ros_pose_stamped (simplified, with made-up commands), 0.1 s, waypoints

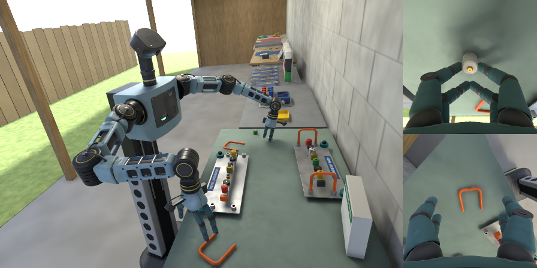R 459 -416 1020, 0 1 -100, -91 42 0, 112, tips 18 -65 131, 19 65 131, -19 65 131, -19 -65 131. L 473 490 872, -22 -4 -97, 15 -99 0, 21, tips 19 19 130, 19 -19 131, -19 -5 126, -19 5 126. Base. Camera 797 -918 1607, -44 79 -43, 89 43 -12
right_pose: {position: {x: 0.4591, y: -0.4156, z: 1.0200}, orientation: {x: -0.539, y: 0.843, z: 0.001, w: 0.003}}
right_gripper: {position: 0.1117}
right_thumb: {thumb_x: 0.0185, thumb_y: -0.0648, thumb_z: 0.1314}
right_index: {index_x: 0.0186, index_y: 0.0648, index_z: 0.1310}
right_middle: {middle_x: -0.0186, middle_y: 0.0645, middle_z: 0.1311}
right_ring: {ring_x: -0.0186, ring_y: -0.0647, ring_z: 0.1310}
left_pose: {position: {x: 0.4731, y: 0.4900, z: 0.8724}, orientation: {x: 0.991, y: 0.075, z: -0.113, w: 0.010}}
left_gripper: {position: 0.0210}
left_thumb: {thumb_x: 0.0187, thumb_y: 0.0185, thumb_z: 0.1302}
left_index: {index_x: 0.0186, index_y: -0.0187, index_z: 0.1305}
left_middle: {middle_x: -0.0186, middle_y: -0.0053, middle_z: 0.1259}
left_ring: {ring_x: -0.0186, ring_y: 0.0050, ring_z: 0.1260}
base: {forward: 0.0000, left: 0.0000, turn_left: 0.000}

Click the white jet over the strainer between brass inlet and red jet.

right_pose: {position: {x: 0.4592, y: -0.4165, z: 1.0196}, orientation: {x: -0.541, y: 0.841, z: 0.000, w: 0.003}}
right_thumb: {thumb_x: 0.0185, thumb_y: -0.0641, thumb_z: 0.1310}
right_index: {index_x: 0.0186, index_y: 0.0642, index_z: 0.1310}
right_middle: {middle_x: -0.0186, middle_y: 0.0646, middle_z: 0.1307}
right_ring: {ring_x: -0.0186, ring_y: -0.0648, ring_z: 0.1309}
left_pose: {position: {x: 0.4730, y: 0.4894, z: 0.8729}, orientation: {x: 0.991, y: 0.074, z: -0.111, w: 0.008}}
left_gripper: {position: 0.0063}
left_thumb: {thumb_x: 0.0187, thumb_y: 0.0075, thumb_z: 0.1272}
left_index: {index_x: 0.0186, index_y: -0.0027, index_z: 0.1245}
left_middle: {middle_x: -0.0186, middle_y: -0.0024, middle_z: 0.1250}
left_ring: {ring_x: -0.0186, ring_y: 0.0021, ring_z: 0.1252}
base: {forward: 0.0000, left: 0.0003, turn_left: 0.000}
